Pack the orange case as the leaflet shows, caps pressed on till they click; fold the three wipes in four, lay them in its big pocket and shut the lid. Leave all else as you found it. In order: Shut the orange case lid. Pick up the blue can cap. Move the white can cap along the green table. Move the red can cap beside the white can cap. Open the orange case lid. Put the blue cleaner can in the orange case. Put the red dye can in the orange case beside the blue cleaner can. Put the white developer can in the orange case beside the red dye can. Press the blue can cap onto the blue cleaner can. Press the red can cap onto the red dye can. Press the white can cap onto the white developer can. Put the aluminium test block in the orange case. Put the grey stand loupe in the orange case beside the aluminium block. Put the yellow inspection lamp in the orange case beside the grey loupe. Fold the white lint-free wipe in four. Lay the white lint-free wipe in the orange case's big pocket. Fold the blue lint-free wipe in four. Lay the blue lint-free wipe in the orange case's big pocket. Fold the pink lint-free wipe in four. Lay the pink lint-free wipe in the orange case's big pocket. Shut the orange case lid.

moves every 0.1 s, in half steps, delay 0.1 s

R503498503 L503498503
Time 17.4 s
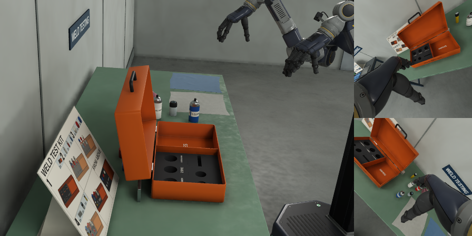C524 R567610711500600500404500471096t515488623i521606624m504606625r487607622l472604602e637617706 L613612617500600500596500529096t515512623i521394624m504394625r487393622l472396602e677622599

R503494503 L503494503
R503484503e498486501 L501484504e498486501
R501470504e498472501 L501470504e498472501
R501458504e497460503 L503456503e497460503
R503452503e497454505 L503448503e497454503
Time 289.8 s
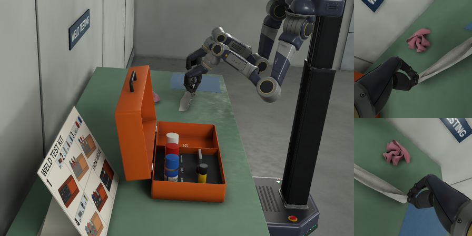C524 R532681811500600500400500509000t517538625i523550625m508550625r490543556l478542551e620670834 L529683753500600500600500491000t515461625i524451625m508449625r489457556l478458551e607658697

R480464501500494500500e457490507 L487458500500492500500
R483464501500494500500 L489458499500492500500
R484468500500494500500 L492462499500492500500
R487472500500494500500 L494466499498494501500e473480499
R491478502 L496474501498496501500e479482497
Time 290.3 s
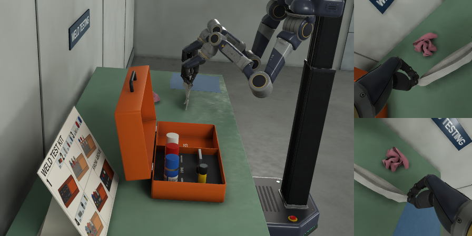C524 R526672811500600500400500502000t517538625i523550625m508550625r490543556l478542551e610667835 L525673753500600500600500498000t515461625i524451625m508449625r489457556l478458551e598653697

R496484501498498501500 L497482500500496500500
R498492501
R500496500501498502500
L503498500
R503500500500500500500
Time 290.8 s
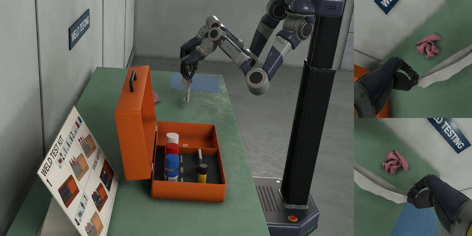C524 R524669811500600500400500500000t517538625i523550625m508550625r490543556l478542551e607666835 L524669753500600500600500500000t515461625i524451625m508449625r489457556l478458551e595650697

hold
hold
hold
hold
hold
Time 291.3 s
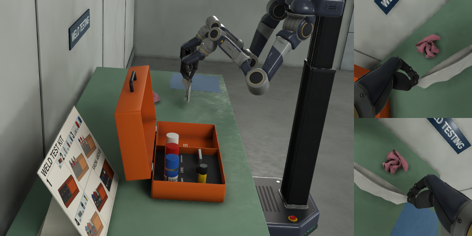C524 R524669811500600500400500500000t517538625i523550625m508550625r490543556l478542551e607666835 L524668753500600500600500500000t515461625i524451625m508449625r489457556l478458551e595650697

hold
hold
hold
hold
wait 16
R490498500 L490498500
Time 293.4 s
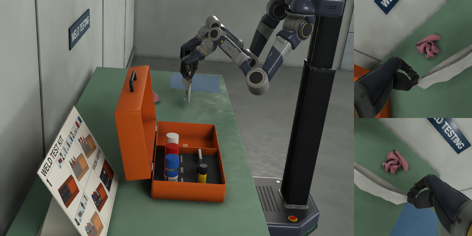C524 R524669811500600500400500500000t517538625i523550625m508550625r490543556l478542551e607666835 L524668753500600500600500500000t515461625i524451625m508449625r489457556l478458551e595650697

R479496499 L479498499
R466496500 L466498500
R459498500 L459498500
R459502500 L460502502m497512494
R467510501 L467508501
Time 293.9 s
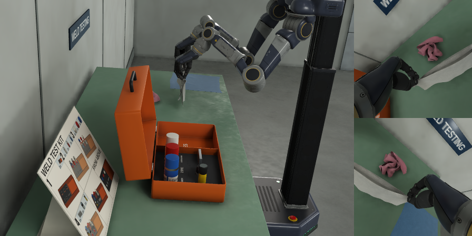C524 R516669811500600500400500500000t517538625i523550625m508550625r490543556l478542551e601663835 L516668753500600500600500500000t514461625i524451625m508449625r489457556l478458551e591648698

R493520501500500503500 L494518499500500503500
R521528501499500506500 L520528499499500506500
R538528499501500507500 L537530501501500507500e539528491
R544526500499500508500 L543526501501500507500
R543526501499500508500 L541526500499500508500
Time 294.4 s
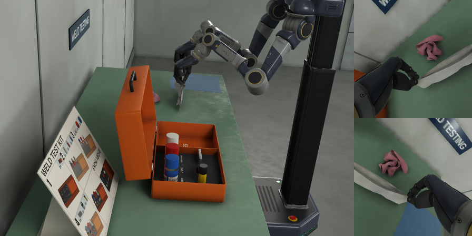C524 R519676811496600500400496500000t517538625i523550625m508550625r490543556l478542551e609667835 L519676753496600500600504500000t514461625i524452625m508449625r489457556l478458551e597652697

R540528501501500507500 L540528498499500508500
R537530501501500507500 L538530499499500508500
R537532501500500510500 L537532501499500508500
R537532501500500510500 L537532501500500510500
R537532501500500510500 L537532501500500510500e569528511
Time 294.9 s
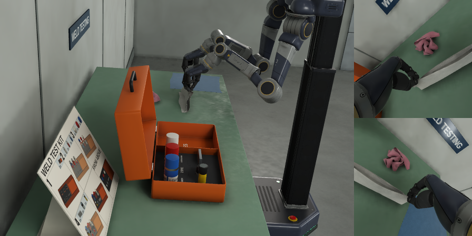C524 R528683811488599500401488500000t517538625i523550625m508550625r490543556l478542551e623671836 L528683753488599500599512500000t514461625i524452625m508449625r489457556l478458551e610660698

R537532501500500510500 L537532501500500510500e570524512
R536532499500500510500 L537534501499500508500e572522515
R536532499499500508500 L537532501499500508500e567516512
R537532501498500510500 L534532500500500510500
R535532502499500511500 L534530500500500510500
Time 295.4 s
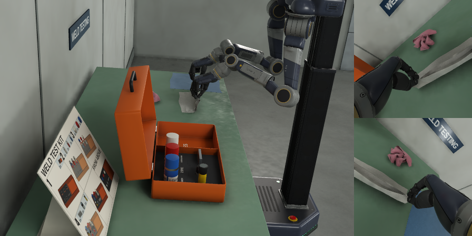C524 R537692811480598500402480500000t517538625i523550625m508550625r490543556l478542551e642671835 L537692753479598500598521500000t514461625i524452625m508449625r489457556l478458551e629666702

R537532501500500510500 L537532501499500508500
R538532499501500507500 L540532501498500507500
R538530499501500507500 L540530501499500506500
R534526500501500507500 L537526501501500504500
R531520500499500506500 L533522502501500504500e503482469
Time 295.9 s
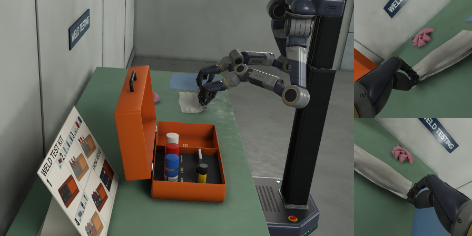C524 R546701811472596500404472500000t517538625i523550625m508550625r490543556l478542551e659668835 L546701753472596500596528500000t514461625i524452625m508449625r489457556l478458551e636663693

R524516501 L524516501e494484474
R517512502500500503500 L517510499500500503500e491488479
R508506501
L504500502
hold
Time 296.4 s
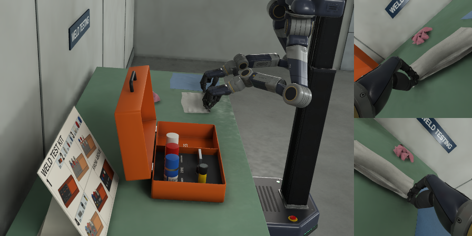C524 R551704811469595500405469500000t517538625i523550625m508550625r490543556l478542551e667665834 L551704753469595500595531500000t514461625i524452625m508449625r489457556l478458551e635659687

hold
hold
R503498500t501525489i498490496m497491495l500500501 Lt503475489i497509496m497510494r500500501
R504496502t499507496i500505500m499505499r500498502 L503498500t502493497i500491502m498496499r500500503l500500502
Rt498483500i502526502m499523501r500498507l501498506 L504496499t501517500i501476502m499478501r500502505l501503505
R504498502t498472500i500529500m500528502r500498506l501498508 L504496499t501528500i499469501m500474501r500502506l501503507
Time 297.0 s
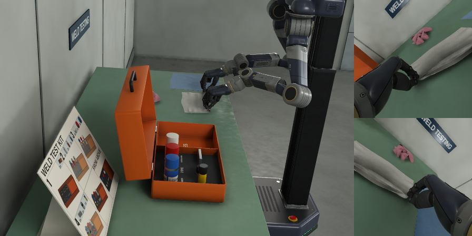C524 R551704811469595500405469500000t517540624i524554626m507552623r490542557l478542552e667665834 L551704753469595500595531500000t515460624i525448626m507446625r490457557l478458552e635659687

R506498501t498470501i500525499m499524501 L506496501t500530500i500476499m499477500l501502506
R504496499t499483500i499512498m499515500r500500502l500499504 Lt500517499i499485498m499485499
R504496499m500507500r500500502 Lm499493500r500500502
R504496502t500499500r500500502 L503498500t500501500m500497500r500500502l500500501
Rr500500502 L506496501
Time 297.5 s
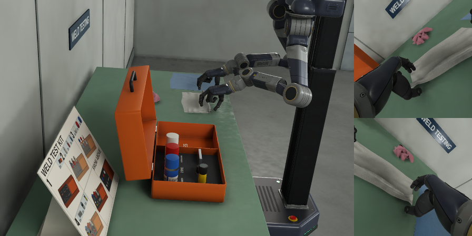C524 R552703811469595500405469500057t515511625i524582625m506582625r490540564l479539560e667665834 L551703753469595500595531501056t515489624i524418625m506418625r490459563l479461559e636659687

R504498502r500500502 L506496501r500500502
R504498499
Lr500501501
hold
hold
R498490504500498497500 L500490500500504497500
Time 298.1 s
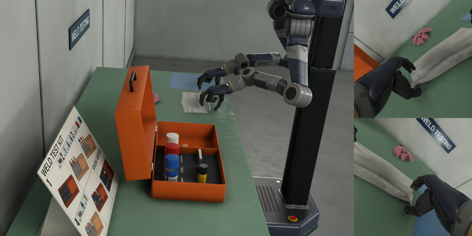C524 R552703811469595500405469500056t515511625i524582625m506582625r490540566l479539560e668665834 L552703753469595500595531501056t515489624i524418625m507418625r490460566l478461559e636659686

R495482504501494494500 L499482498499508493500
R493474504501490489500 L497474497500510490500
R490468503501488486500 L495468497498512488500
R490468503501488489500 L495468497498512488500
R493472504500488490500 L497472500500510490500
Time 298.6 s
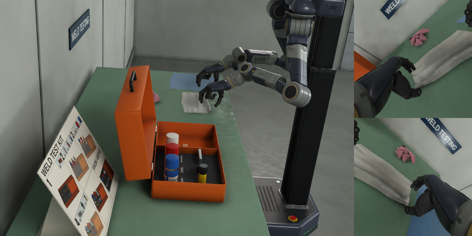C524 R550698811476597499403476493056t515511625i524582625m506582625r490540566l479539560e662667836 L551698752476597501597524493056t515489624i524418625m507418625r490460566l478461559e633657684

R496478501501490492500 L500478500499508493500
R498484501501494494500 L500484500499506496500
R498492501 L500492500500504497500
hold
hold
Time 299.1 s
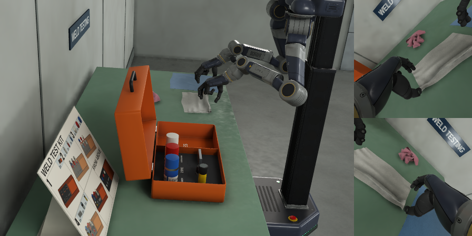C524 R549693812483598497403483486056t515511625i524582625m506582625r490540566l479539560e656669835 L551693752483598502597518486056t515489624i524418625m507418625r490460566l478461559e630655682

hold
R496500501500494500500 L503500500499506498500
R489500499502486499500 L501500502499514498500
R480500498503478497500 L500500503497522497500
R476500496503472495500 L501498504497528497500
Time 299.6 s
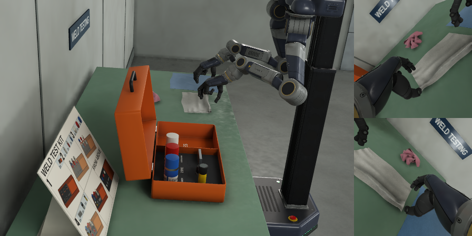C524 R547693811484599497404484479056t515511625i524582625m506582625r490540566l479539560e654670835 L551693752484599503596516479056t515489624i524418625m507418625r490460566l478461559e628653680

R476498496503470495500 L501498504497530497500
R476498496503468497500 L503500503496530495500
R476498496503468497500 L503498503496530495500
R475498498502470496500 L502498506497530497500
R473498496502470496500 L502498506497530497500
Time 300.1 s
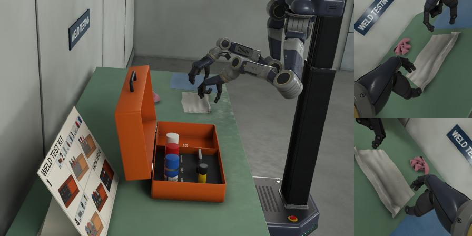C524 R540693810489599496413489451056t515511625i524582625m506582625r490540566l479539560e640672834 L551693753489599503587511452056t515489624i524418625m507418625r490460566l478461559e620642671

R475500495503470497500 L501498504497530497500
R476498496503470497500 L501498504497530497500
R475498498502470496500 L502500506498530494500
R475498498503470495500 L502500506498530494500
R476498496505470496500 L502498506497530497500
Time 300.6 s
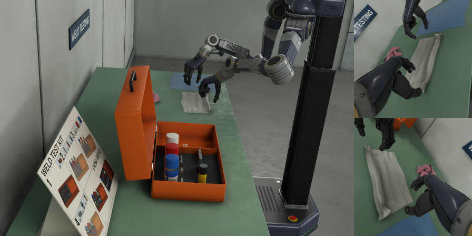C524 R533693809494600496431493428056t515511625i524582625m506582625r490540566l479539560e625671834 L551693755494600503570507429056t515489624i524418625m507418625r490460566l478461559e607626666

R476498496503470497500 L504498507497530497500
R476498496502470496500 L502500509497530497500
R476498494502470496500 L503500510497530497500
R478500489503470497500 L502500512497528497500e437420540
R483500486502470499500 L500500513497528497500e459460532
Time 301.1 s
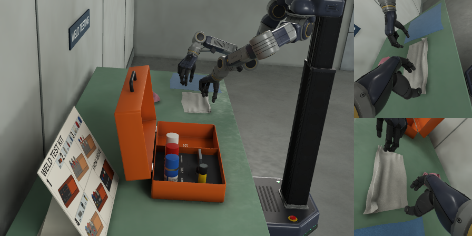C524 R526693807498600498454498411056t515511625i524582625m506582625r490540566l479539560e609667836 L551693756497600502547503412056t515489624i524418625m507418625r490460566l478461559e590604670

R488500479502470499500 L501500517497530497500e482500515
R493502470502470499500 L505500522497530497500e492528509
R496502461502470499500 L506502526499530498500e495542509
R501504455500470500500 L504504533499532498500e490546516
R505506449500470500500 L502504543500530500500e482542525
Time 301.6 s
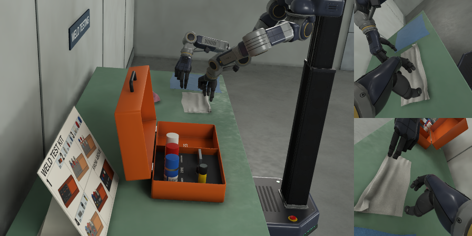C524 R523694799500600500481500402056t515511625i524582625m506582625r490540566l479539560e598661836 L551694762500600500521500402056t515489624i524418625m507418625r490460566l478461559e584603675

R506510445500474500500 L502508553500528500500e472536539
R508512441498480501500 L502512558500524500500e469530544
R509512445498488501500 L501514554500514500500e470524546
R510514453 L500516547500506500500e475516539
R509510464 L499512537
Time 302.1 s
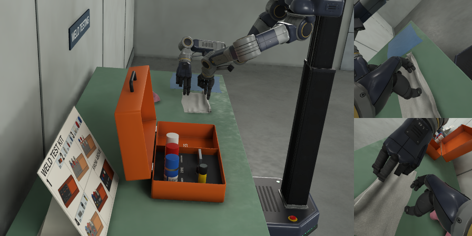C524 R524697784500600500501500400056t515511625i524582625m506582625r490540566l479539560e593658831 L551697776500600500500500400056t515489624i524418625m507418625r490460566l478461559e577612685

R506506476 L503508526
R504502489 L503502513
hold
hold
hold
hold
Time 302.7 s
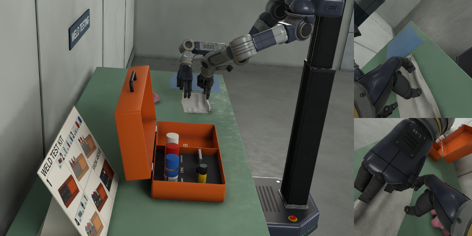C524 R525699779500600500500500400056t515511625i524582625m506582625r490540566l479539560e593658829 L551699780500600500500500400056t515489624i524418625m507418625r490460566l478461559e574613690

hold
R501498502
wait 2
R501504502 L501504502
R504508502 L503510500
R504514502 L503516500
R504520502 L503520500
R504522499 L503520500
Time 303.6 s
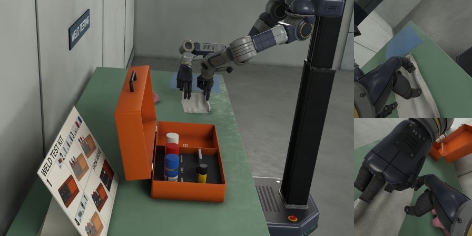C524 R525700780500600500500500400056t515511625i524582625m506582625r490540566l479539560e594659829 L551701780500600500500500400056t515489624i524418625m507418625r490460566l478461559e574615690

R504520499 L503520500
R504518502 L503518500
R504516502 L503516500
R503510500501500502500 L501512502
R503506500 L501508502
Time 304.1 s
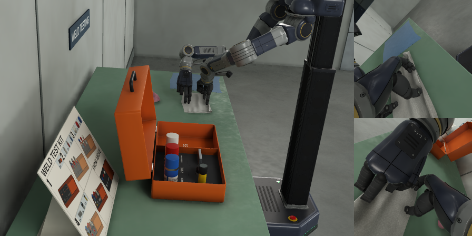C524 R526706780500600500500500400056t515511625i524582625m506582625r490540566l479539560e595659829 L551706780500600500500500400056t515489624i524418625m507418625r490460566l478461559e575619691

R503504500 Le497498505
hold
Rm500501500 Lm500499501
hold
Rt500504500i500496500m500496500 Lt500495501i500504501m500503501
Rt500505500i500495500 Li500505500m500505500
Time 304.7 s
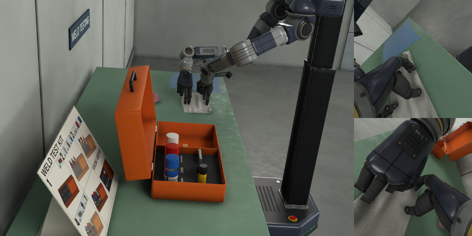C524 R526707779499600500500500400056t515511625i524582625m506582625r490540566l479539560e595659829 L551707780500600500500500400056t515489624i524418625m507419625r490460566l478461559e575619692

Rm500495500 Lt500495500i500505500
Rt501505500i500495500m500495500 Lt500495500i500505500m500505500
Rt501505500i500495500m500495500 Li500505500m500505500
Rm500495500 Lt500495500i500505500m500505500
Rt500505500i500495500m500495500 Li500505500m500505500
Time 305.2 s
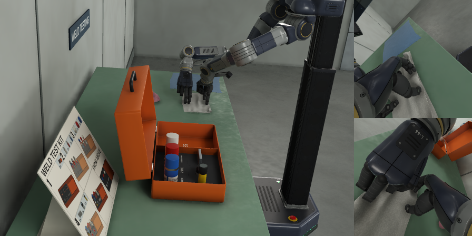C524 R526707779499600500500500400045t515516625i524576625m506575625r490540566l479539560e595659829 L551707780500600500500500400046t515485625i524424625m507425625r490460566l478461559e575619692

Ri500496500m500496500 Lt500495500i500505500m500505500
Rt500505500i500496500m500495500 Lt500495500i500505500m500505500
Rt500505500i500496500m500495500 Lt500494500i500505500m500505500
Rt500505500i500496500 Lt500494500i500505500m500505500
Rt500506500i500496500m500495500 Lt500494500i500505500m500505500
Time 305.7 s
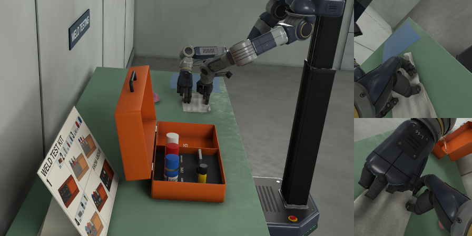C524 R526707779499600500500500400033t515521625i524571625m506568625r490540566l479539560e595659829 L551707780500600500500500400035t515481625i524431625m507432625r490460566l478461559e575619692

Ri500496500m500495500 Lt500493500i500505500m500505500
Rt500506499i500496500 Lt500493499i500505500m500505500
Rt500506499i500496500m500495500 Lt500493499i500505500m500505500
Rt500506500i500496500m500495500 Lt500493500i500505500m500505500
Ri500496500 Lt500495500i500505500m500505500
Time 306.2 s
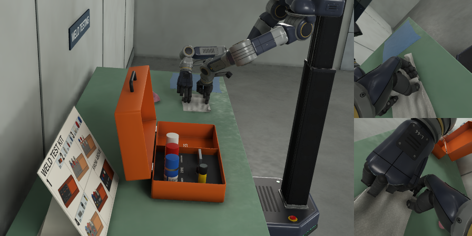C524 R526707779499600500500500400020t515528624i524565625m506561625r490540566l479539560e595659829 L551707780500600500500500400020t515474624i524438625m507439625r490460566l478461559e575619692

Rt500503500i500496500m500495500 Lt500495500i500506500m500505500
Rt500505500i500496500m500495500 L504506499t500494500i499506500m500505500
Rt500505500i500496500m500495500 Lt501494500i499506500m500505500
Rt500505500i500496500m500495500 Lt501493500i499507500m500506500
Rt500505500i500496500m500495500 Lt501492500i500508499m500506500
